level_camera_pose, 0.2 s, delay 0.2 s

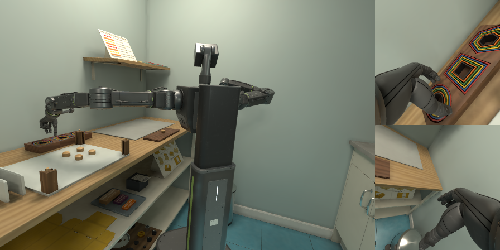R 215 179 1538, 0 100 0, -40 0 92, 81, tips 13 -10 103, 18 89 104, 3 90 105, -11 90 102, -24 88 86. L -719 320 1047, -1 100 0, 85 1 -53, 58, tips 12 -4 105, 20 -72 105, 5 -77 105, -8 -34 55, -18 -33 50. Base. Camera 406, 1 22 98, 100 -6 0
R554545634500600500460500592081t500500500i500500500m500500500r500500500l500500500 L320580512499600500585501447058t500500500i500500500m500500500r500500500l500500500 B500500500

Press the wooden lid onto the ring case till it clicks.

L347571530499600501578501438053t500497500i500501500m500505500
